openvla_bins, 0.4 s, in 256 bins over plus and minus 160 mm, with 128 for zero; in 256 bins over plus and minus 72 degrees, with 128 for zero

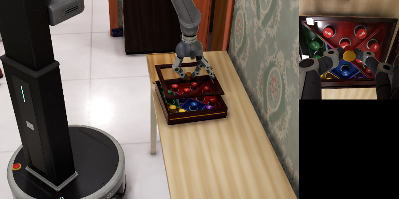R 171 -110 1838, 4 78 62, 98 -14 11, 14, tips 0 -21 175, 30 105 172, 0 17 178, -30 98 175. Base. Camera 1814, 0 -80 -60

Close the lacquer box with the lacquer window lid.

133 154 96 129 127 126 0 128 128 128 128 128 128 128 128 128 128 128 128 128 128 128
